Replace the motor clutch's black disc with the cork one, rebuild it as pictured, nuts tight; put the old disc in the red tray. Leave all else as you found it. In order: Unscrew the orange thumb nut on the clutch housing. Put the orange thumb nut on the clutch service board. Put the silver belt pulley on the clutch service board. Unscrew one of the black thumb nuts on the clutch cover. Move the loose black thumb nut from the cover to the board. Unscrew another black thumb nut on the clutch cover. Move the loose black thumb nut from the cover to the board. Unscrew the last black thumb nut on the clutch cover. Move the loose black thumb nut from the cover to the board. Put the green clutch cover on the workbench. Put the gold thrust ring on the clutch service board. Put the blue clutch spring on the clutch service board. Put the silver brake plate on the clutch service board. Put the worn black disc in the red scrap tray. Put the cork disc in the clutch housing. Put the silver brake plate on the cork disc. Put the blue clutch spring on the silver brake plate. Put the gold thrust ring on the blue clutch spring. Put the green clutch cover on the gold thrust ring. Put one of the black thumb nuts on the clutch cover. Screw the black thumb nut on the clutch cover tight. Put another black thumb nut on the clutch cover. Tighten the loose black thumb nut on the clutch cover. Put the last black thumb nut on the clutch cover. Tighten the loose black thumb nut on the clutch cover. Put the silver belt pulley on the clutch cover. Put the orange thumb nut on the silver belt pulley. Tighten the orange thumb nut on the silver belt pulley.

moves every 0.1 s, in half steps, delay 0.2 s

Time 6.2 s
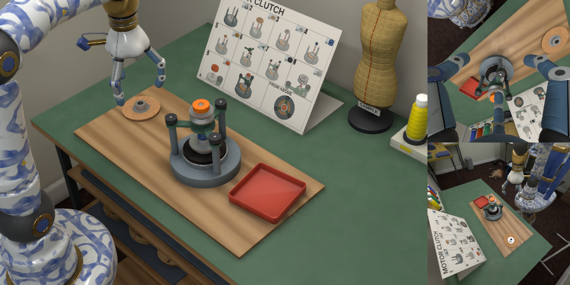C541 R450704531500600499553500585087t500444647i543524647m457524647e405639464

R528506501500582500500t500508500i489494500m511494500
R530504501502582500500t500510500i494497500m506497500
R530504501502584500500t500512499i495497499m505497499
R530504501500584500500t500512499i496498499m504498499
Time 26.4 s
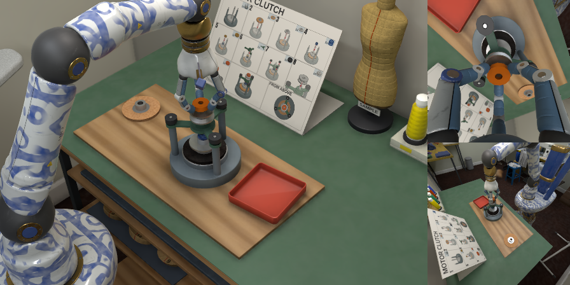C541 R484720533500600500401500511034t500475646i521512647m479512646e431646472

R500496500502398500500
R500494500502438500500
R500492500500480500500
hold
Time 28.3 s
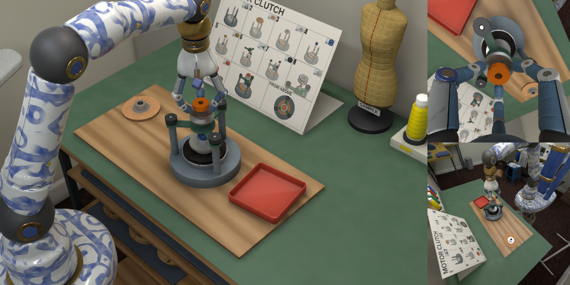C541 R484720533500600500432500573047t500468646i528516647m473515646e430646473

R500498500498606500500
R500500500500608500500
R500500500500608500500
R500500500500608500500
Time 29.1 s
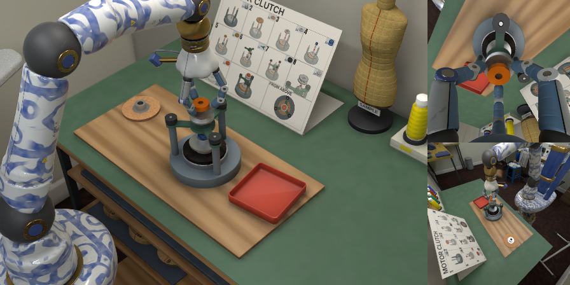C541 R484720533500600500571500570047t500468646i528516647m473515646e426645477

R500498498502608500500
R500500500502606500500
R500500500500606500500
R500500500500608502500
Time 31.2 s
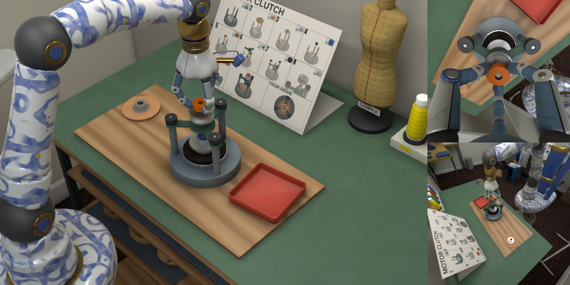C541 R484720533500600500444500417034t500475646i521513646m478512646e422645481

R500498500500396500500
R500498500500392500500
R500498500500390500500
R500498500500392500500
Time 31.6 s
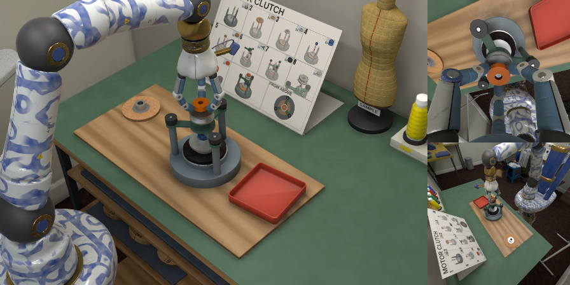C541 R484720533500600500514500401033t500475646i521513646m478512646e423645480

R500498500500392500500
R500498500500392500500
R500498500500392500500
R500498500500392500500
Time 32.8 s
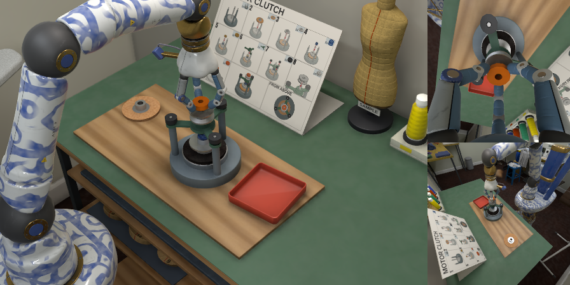C541 R484719533500600500575500567033t500475646i521512646m479512646e426645477

hold
hold
R498482502
R491466507500502500500
R467466527
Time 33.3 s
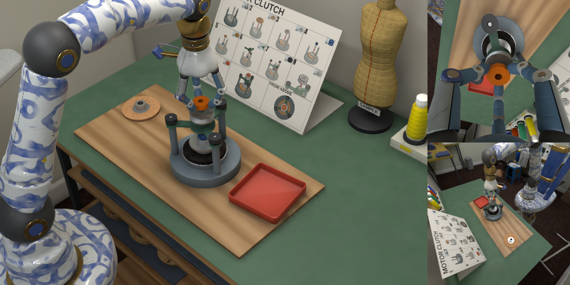C541 R484718533500600500575500567033t500475646i521512646m479512646e426645477

R441474549500504500500
R426486563500506500500
R421494569
R419500569500504502500t500511495
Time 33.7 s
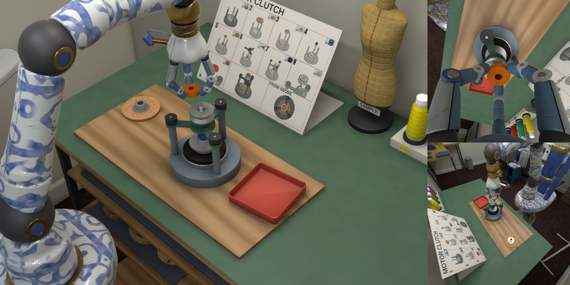C541 R473712542501600500577500564033t500475646i521512646m479512646e423645479

R417500569502506502500
R419500569502506500500
R419500569500506500500
R419500569500506502500
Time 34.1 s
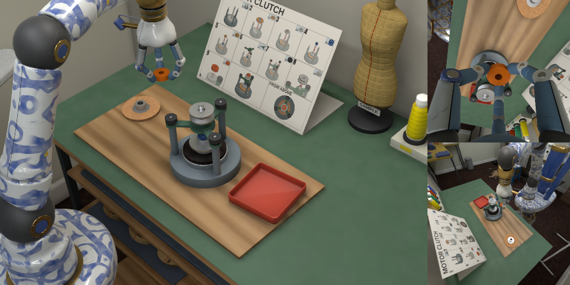C541 R457712556500600500579500561033t500475646i521512646m479513646e420646485

R421502567502506502500
R421508567502506500500e496520544
R419516569502506500500
R423526567502506500500
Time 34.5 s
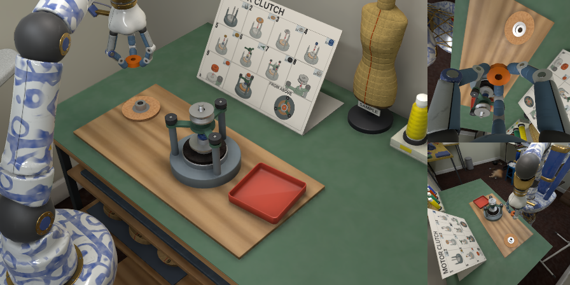C541 R437712573500600499582500557033t500475646i521512646m479513646e418650495

R424534563500506500500
R428548560500506502500
R437560554502506502500
R445572547502506500500
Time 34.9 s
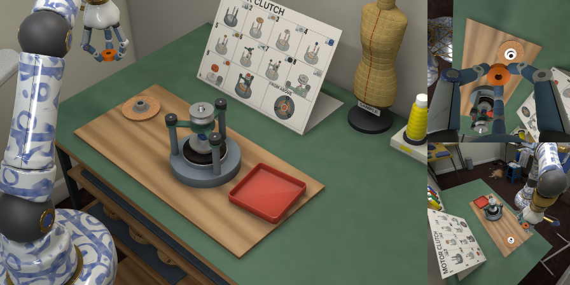C541 R420720588500600499585501553033t500475646i521512646m479513646e415658507

R454584540502506500500
R465594531502506500500
R476598522502506500500
R483600512502504500500
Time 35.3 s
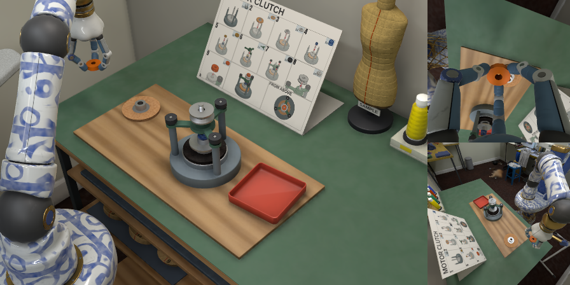C541 R410739597500600499587500549033t500475646i521512646m479513646e411666517

R491598509502504500500
R498580504
R500560500
R500538498
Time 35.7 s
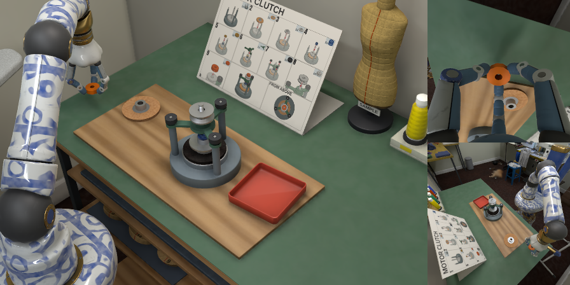C541 R407758599500600499589500546033t500475646i521512646m479513646e410672522

R500522500
R500508500
hold
hold
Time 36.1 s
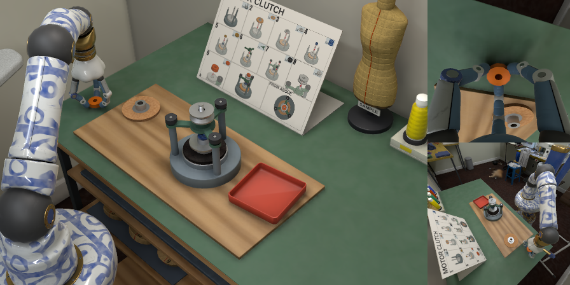C541 R407765600500600500589500546033t500475646i521512646m479513646e410674524

hold
Rt500505498i493496497m507496497
Rt500501500i499500500m501500500
Rt500499500i501500500m499500500
Rt500499500i501501500m499501500
Rt500498500i501501500m498501500
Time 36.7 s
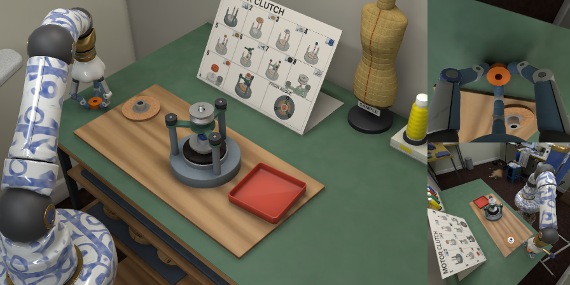C541 R407765599500600500589500546035t500474646i522513647m478513646e410673524

Rt500497500i502501500m498501500
Rt500496500i503502500m497502500
Rt500498500i504502500m497502500
R500486500t500498500
R500468500
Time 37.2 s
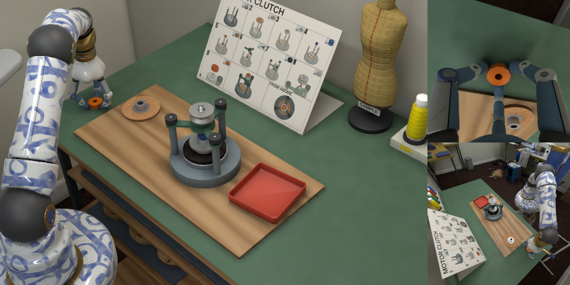C541 R407765599500600500589500546044t500470646i526515647m474515646e410674524

R502444498500506500500t500493500i505503500m494503500
R504420496500518500500t500488500i510506500m490506500
R509404493500528500500m490505500
R515400487498534500500
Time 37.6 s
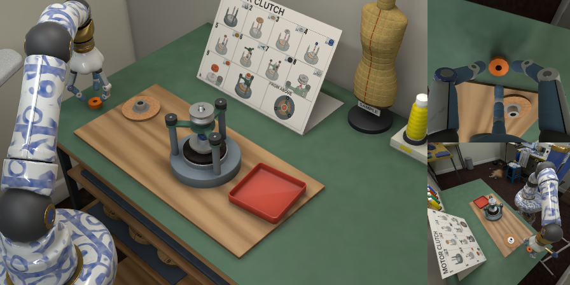C541 R407751599500600501593500538061t500461646i533519647m467519647e410669520

R526402478498536500500
R535406471500540500500
R546414460500542500500
R555424453498544500500
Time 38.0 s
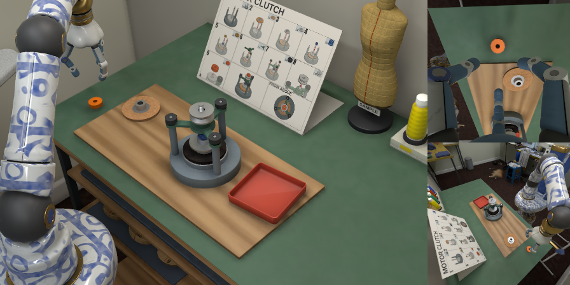C541 R413732595500600501599500514069t500457646i537521647m463521646e409662513

R565438446498546500500
R570450440498546500500
R574464435498548500500
R579474433498550500500
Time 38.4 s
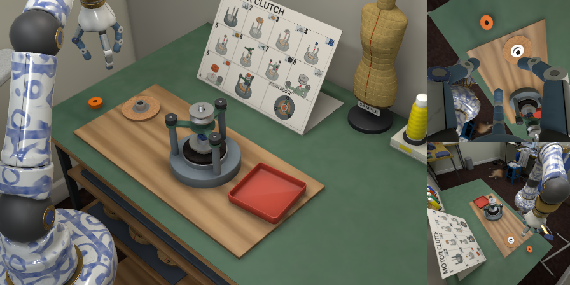C541 R426717583500600501598500479070t500457646i537521647m463521646e412653502

R581484433498550500500
R581490433500548500500
R581496431500548500500
R581498429498548500500
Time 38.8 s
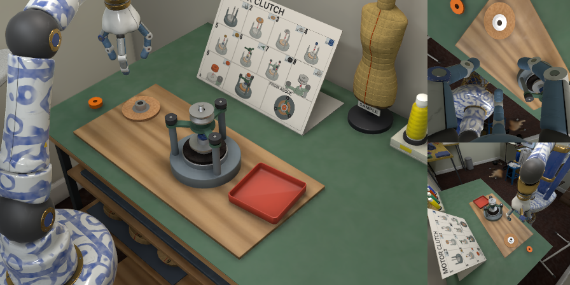C541 R444713568500600501582501443070t500457646i537521647m463521646e414648492

R581500431498546500500
R581500431498546500500
R581498431498544498500
R581500433498542498500
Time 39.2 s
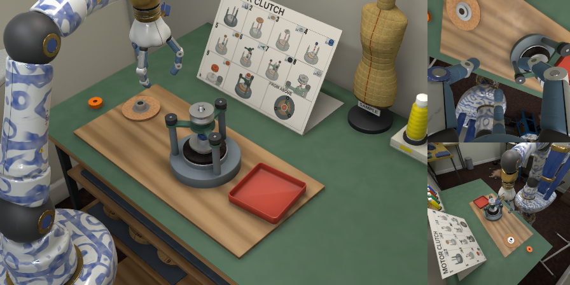C541 R462713552499600500557501418070t500457646i537521647m463521646e416645485

R576500435500540500500
R572502437500536500500
R557508451498534500500
R537514469498530500500
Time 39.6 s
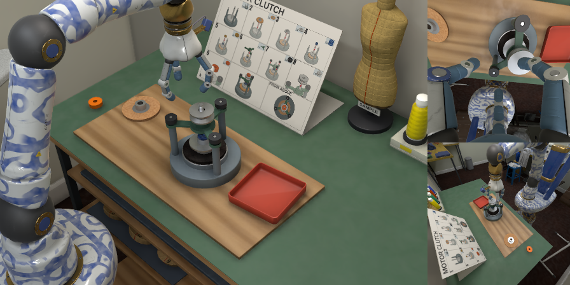C541 R479713537499600501529501404070t500457646i537521647m463521646e420645481

R519510486500520498500
hold
hold
hold
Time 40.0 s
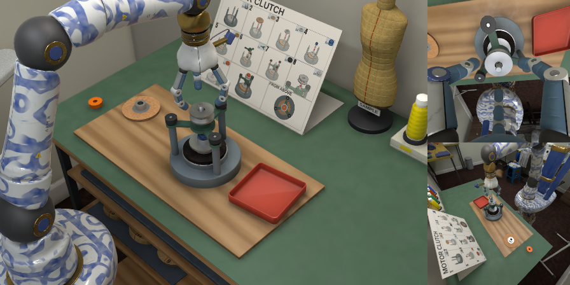C541 R484715533500600501513501401070t500457646i537521647m463521646e421645481

R500512500
R500526500
R500536502
R500540502
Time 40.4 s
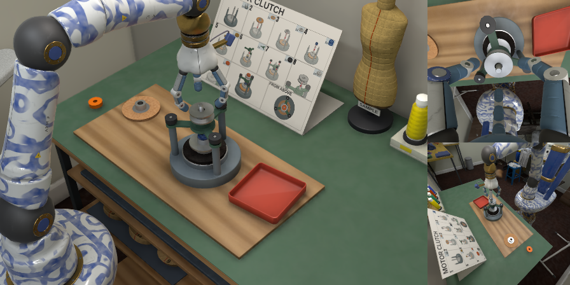C541 R484718533500600500514500401070t500457646i537521647m463521646e422645481

R500534500e508502499
R498524498
R500512498
hold
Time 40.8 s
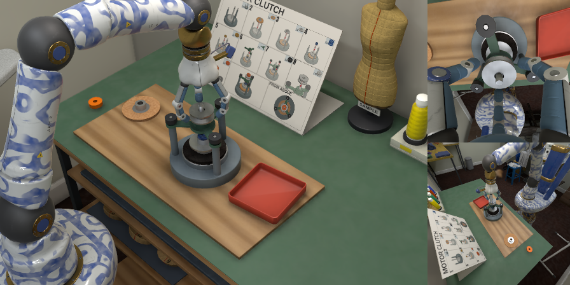C541 R484726533500600500514500401070t500457646i537521647m463521646e423646482

hold
Rt500502500i497499500m502499500
Rt500508500i493496500m507496500
Rt500502501i498499500m501499500
Rt500504500i494496499m507496499
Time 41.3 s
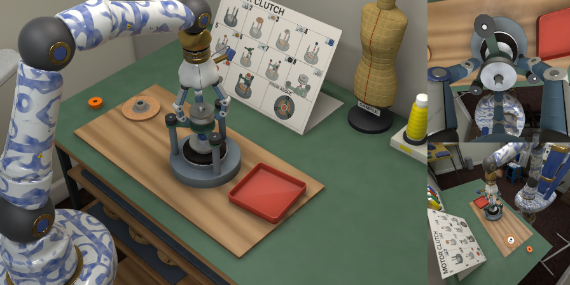C541 R484726533500600500514500401062t500462646i533519647m466519647e423646482

Ri498499500m502499500
Rt500505500i496497500m504498500
Rt500505500i496498500m504498500
Rt500505500m504498500
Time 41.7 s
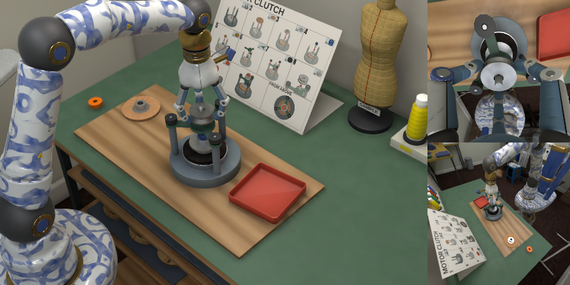C541 R484726533500600500514500401056t500464646i531518647m469518646e423646482

Rt500503499i494497498m505497499
Rt500508497i488493496m511494496
Rt500512495i483490493m517490493
Rt500512496m516491494
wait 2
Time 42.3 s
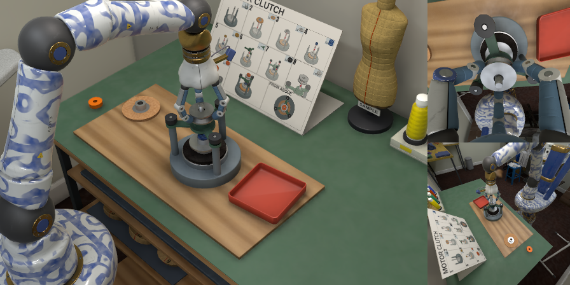C541 R484726533500600500514500401050t500467646i528516646m471516646e423646482

R500482500
R500464500
R498452500
R502448496498502500500
